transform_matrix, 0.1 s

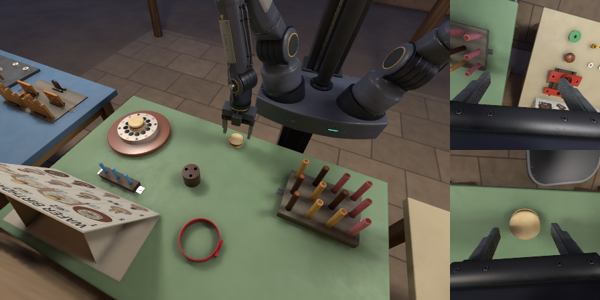R 251 -269 57, 0 0 -100, 0 100 0, 82. L 425 325 305, 0 0 -100, 0 100 0, 110. Base. Camera 813 -169 659, -61 -16 -78, -28 96 3
right matrix: -1.000 0.000 0.000 0.251 0.000 1.000 0.001 -0.269 0.000 0.001 -1.000 0.057; gripper: 0.082
left matrix: -1.000 0.000 -0.002 0.425 0.000 1.000 -0.001 0.325 0.002 -0.001 -1.000 0.305; gripper: 0.110
base: 0.000 0.000 0.000

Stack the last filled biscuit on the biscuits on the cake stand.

right matrix: -1.000 0.001 0.001 0.253 0.001 1.000 0.000 -0.270 -0.001 0.000 -1.000 0.037
left matrix: -1.000 0.000 -0.001 0.426 0.000 1.000 0.000 0.324 0.001 0.000 -1.000 0.305
